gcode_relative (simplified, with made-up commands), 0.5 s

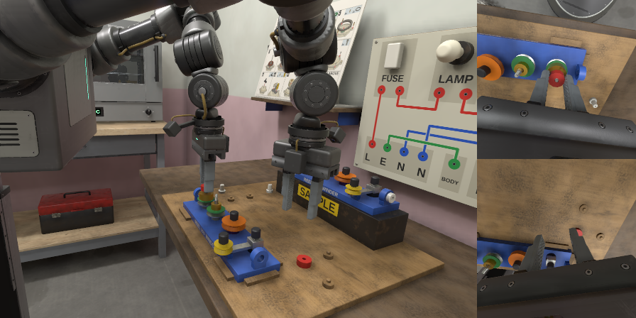R 534 -248 95, 0 0 -100, 54 -84 0, 42. L 392 -74 86, 0 0 -100, -9 100 0, 25. Camera 271 -692 316, 29 92 -26, 96 -29 5

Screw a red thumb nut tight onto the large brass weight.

T2 G91 G1 X0.1 Y0.5 Z-0.2 A-0.2 B0.0 C-48.5 S0.0
